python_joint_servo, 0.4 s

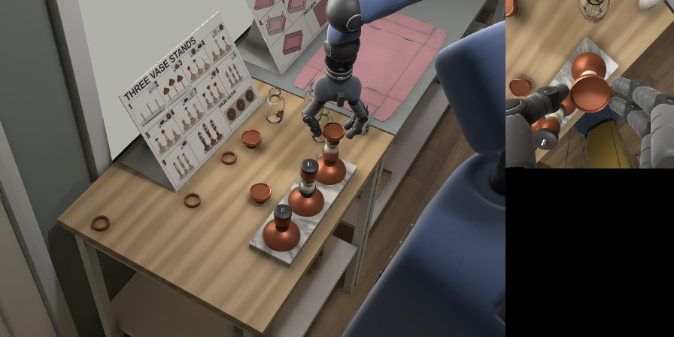R joints 115 51 -125 125 -70 4 -73, 610 -311 182, -1 -2 -100, -60 -80 2, 57, tips 0 -40 177, 15 39 178, -15 39 178. Torso joints 768. Base. Camera -178 660 1399, 50 -45 -74, -66 -75 1
arm.servo_j([2.012, 0.889, -2.190, 2.185, -1.225, 0.068, -1.281])
arm.gripper.move(0.057)
arm.move_thumb(0.000, -0.040, 0.177)
arm.move_index(0.015, 0.039, 0.178)
arm.move_middle(-0.015, 0.039, 0.178)
torso.move(0.768)
base.move(0.000, 0.000, 0.000)

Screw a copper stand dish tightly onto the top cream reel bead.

arm.servo_j([2.037, 0.883, -2.226, 2.195, -1.193, 0.062, -2.068])
arm.move_thumb(0.000, -0.041, 0.177)
arm.move_index(0.015, 0.040, 0.178)
